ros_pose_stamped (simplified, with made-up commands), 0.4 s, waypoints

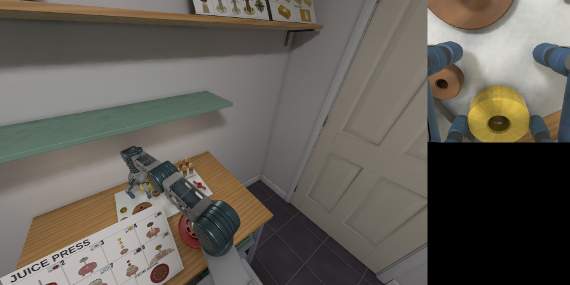R 746 125 45, 0 0 -100, 98 21 0, 116, tips 0 -66 157, 63 0 158, 0 69 157, -69 0 157. Base. Camera 14 114 782, 69 -46 -55, -55 -83 0
pose: {position: {x: 0.7456, y: 0.1246, z: 0.0451}, orientation: {x: -0.627, y: -0.779, z: 0.001, w: 0.001}}
gripper: {position: 0.1160}
thumb: {thumb_x: 0.0000, thumb_y: -0.0657, thumb_z: 0.1574}
index: {index_x: 0.0635, index_y: 0.0000, index_z: 0.1575}
middle: {middle_x: 0.0000, middle_y: 0.0693, middle_z: 0.1571}
ring: {ring_x: -0.0689, ring_y: 0.0000, ring_z: 0.1570}
base: {forward: 0.0000, left: 0.0000, turn_left: 0.000}

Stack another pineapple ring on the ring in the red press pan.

pose: {position: {x: 0.7456, y: 0.1246, z: 0.0491}, orientation: {x: -0.627, y: -0.779, z: 0.001, w: 0.001}}
gripper: {position: 0.1150}
thumb: {thumb_x: 0.0000, thumb_y: -0.0673, thumb_z: 0.1572}
index: {index_x: 0.0675, index_y: 0.0000, index_z: 0.1571}
middle: {middle_x: 0.0000, middle_y: 0.0661, middle_z: 0.1575}
ring: {ring_x: -0.0670, ring_y: 0.0000, ring_z: 0.1568}
base: {forward: 0.0001, left: 0.0000, turn_left: 0.000}
